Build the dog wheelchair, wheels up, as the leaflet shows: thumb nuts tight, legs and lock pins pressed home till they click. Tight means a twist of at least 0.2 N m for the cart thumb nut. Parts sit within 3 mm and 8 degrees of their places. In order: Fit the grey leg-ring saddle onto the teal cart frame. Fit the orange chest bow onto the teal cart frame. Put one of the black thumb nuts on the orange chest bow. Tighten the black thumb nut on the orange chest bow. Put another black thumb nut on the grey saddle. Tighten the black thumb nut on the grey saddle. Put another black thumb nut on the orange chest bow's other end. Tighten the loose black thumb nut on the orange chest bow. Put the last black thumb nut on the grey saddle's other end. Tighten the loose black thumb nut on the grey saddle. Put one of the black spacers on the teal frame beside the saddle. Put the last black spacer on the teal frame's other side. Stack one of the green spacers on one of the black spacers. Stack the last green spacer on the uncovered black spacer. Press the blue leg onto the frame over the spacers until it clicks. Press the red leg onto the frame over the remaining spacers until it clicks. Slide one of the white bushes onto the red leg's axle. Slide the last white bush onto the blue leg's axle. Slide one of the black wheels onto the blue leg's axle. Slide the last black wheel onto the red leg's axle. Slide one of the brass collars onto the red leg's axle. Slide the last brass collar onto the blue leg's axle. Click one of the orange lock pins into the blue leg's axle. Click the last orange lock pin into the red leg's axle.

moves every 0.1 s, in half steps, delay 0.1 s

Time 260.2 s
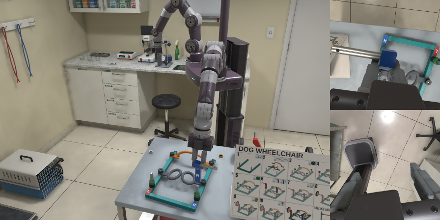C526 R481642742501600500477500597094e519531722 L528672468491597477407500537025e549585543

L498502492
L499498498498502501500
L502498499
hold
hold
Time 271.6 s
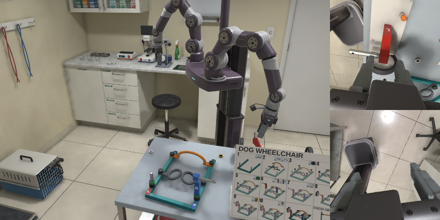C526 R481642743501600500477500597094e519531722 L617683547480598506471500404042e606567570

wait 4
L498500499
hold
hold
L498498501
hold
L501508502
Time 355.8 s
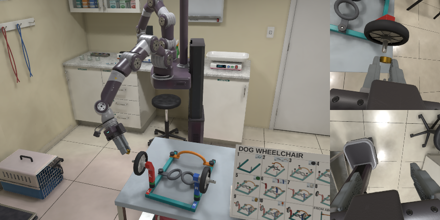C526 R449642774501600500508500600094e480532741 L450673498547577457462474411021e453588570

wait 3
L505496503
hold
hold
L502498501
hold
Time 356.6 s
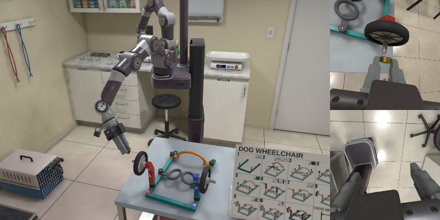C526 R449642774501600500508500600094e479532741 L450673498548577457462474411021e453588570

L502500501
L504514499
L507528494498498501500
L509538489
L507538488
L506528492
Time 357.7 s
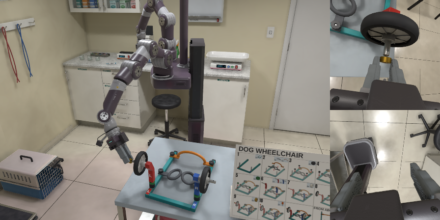C526 R449642774501600500508500600094e479532741 L453683495548577457463474411021e454597567

L510498499
L510498497
hold
L504498501
L502498501
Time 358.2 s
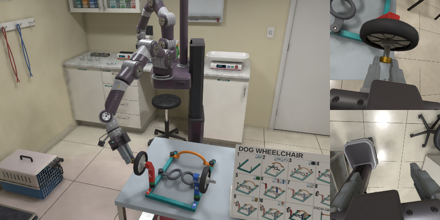C526 R449642774501600500508500600094e479532741 L455683494548577457463474411021e455597566

hold
hold
hold
hold
hold
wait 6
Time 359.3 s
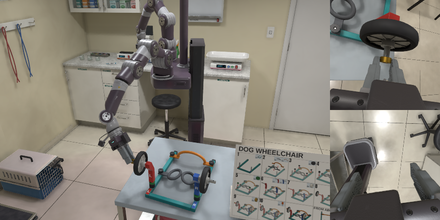C526 R449642774501600500508500600094e479532741 L455683494548577457463474411021e455597566

hold
hold
hold
hold
hold
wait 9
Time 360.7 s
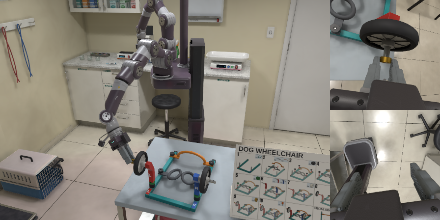C526 R449642774501600500508500600094e479532741 L455683494548577457463474411021e455597566

hold
hold
hold
hold
hold
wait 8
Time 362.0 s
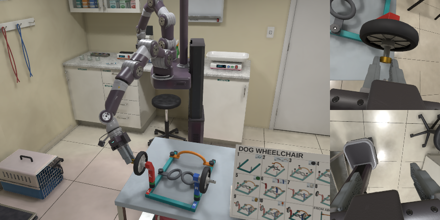C526 R449642774501600500508500600094e479532741 L455683494548577457463474411021e455597566

hold
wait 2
L517498495
L530498489
L529498491501500502500
L519498494
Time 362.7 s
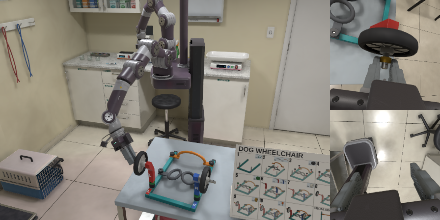C526 R449642774501600500508500600094e479532741 L459683492547577457463474411021e458596565

hold
L504498501500500500515
hold
hold
hold
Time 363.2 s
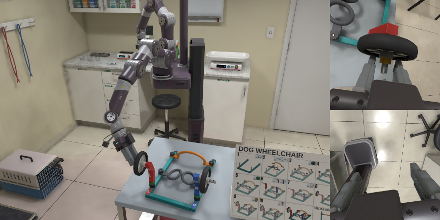C526 R449642774501600500508500600094e479532741 L461683492547577458463474411036e458596565

L499496504
L491482511
L483470520
L485468527504500501500
L493472538512500505506
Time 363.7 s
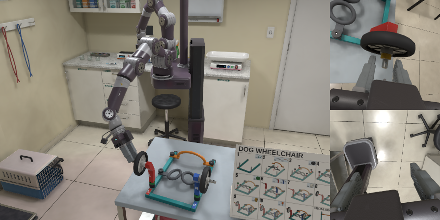C526 R449642774501600500508500600094e479532741 L458678495547578458463474411036e457591567

L505482559522500510500
L520492582530500518500
L534504600538498528500
L545514614540496536500
L550520619540492544500
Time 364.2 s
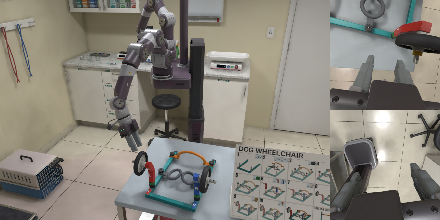C526 R449642774501600500508500600094e479532741 L463678518528594482466492406042e466573572

L554520615538486549500
L556518611536478552500
L556518604535472554500
L544516589530470560500
Re499500498 L526512572525468563500e598536506
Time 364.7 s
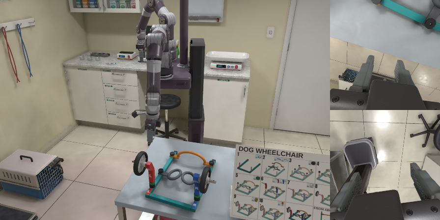C526 R449642774501600500508500600094e479532741 L476683545485598512483509402042e485566573

Re497496505 L512508538514468569500e595552509
L506506505502466568500
L514506477489466560500
Re500502500 L526506463480466550500e583556492
Re500502500 L530504468481472535500e577534473
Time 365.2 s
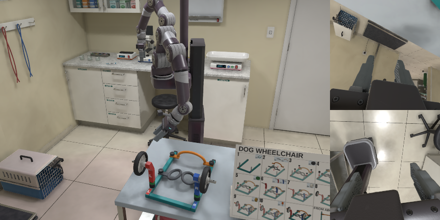C526 R449642774501600499508500600094e479531742 L482686547428569498509507401042e514582573

L528504475485480521500
L519504486490488509500
L509502495495494504500
hold
L500498500
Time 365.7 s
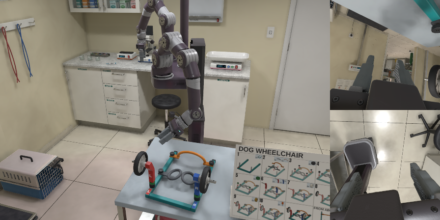C526 R449642774501600500508500600094e479531742 L487687544422560486518501402042e523585569

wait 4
L498500501
hold
hold
L498498501
hold
hold
B499500500
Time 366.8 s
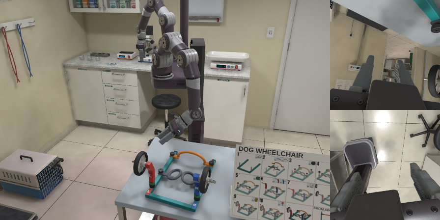C526 R449642774501600500508500600094e479531742 L486687544422561486518501402042e523585569

B494501499
B487502497
B481504496
B474505495
B468506493
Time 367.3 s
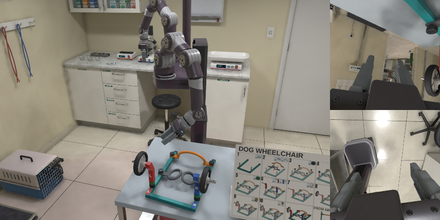C526 R458642773501600499509500600094e488531740 L492687542422561486517500402042e530585567

B462507492
B457508491
B452509490
B448510489
B444510488
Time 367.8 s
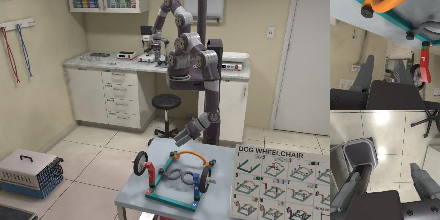C526 R486642768501600499513500599094e515531734 L512687536421561489514500401042e550585559

B440511487
B438512487
B436512486
B434512486
B433513486
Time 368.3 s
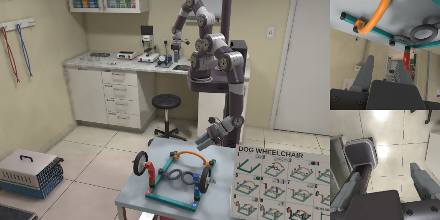C526 R521642760501600499517500598094e544531726 L537687527421561493509500400042e572585550

B433513486
B434513486
B435512486
B437512486
B440512487
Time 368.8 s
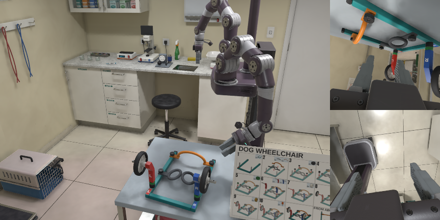C526 R566642747500600499523500597094e591531711 L567687514420560498503501400042e607585533

B443511488
B446510489
B451509490
B455508490
B461507491
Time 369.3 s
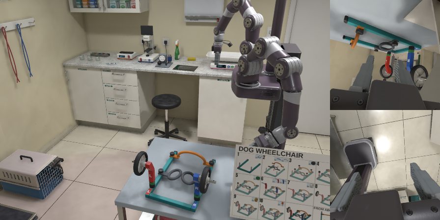C526 R595642737500600500527500596094e615532701 L587687504420560501499501400042e625585523

B467506493
B472505494
B478504496
B485503497
B492502498
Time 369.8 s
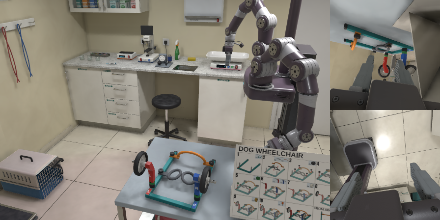C526 R613642731500600500529500596094e634532693 L599687498420560503497501400042e640585515

hold
hold
hold
hold
hold
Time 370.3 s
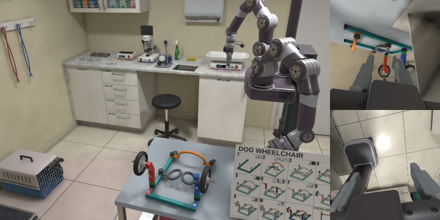C526 R613642731501600499530500596094e635531692 L599687498421561503497500400042e640585514

hold
hold
hold
L498506530500514492500
L499514559499532484500
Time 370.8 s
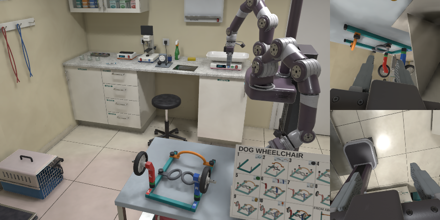C526 R613642731501600499530500596094e635531693 L599687498421561504495501400042e640585514

L506520582497550478500
L515524598494564473500
L524524595491570469500
L532520580488572472500
L536518564487574477500
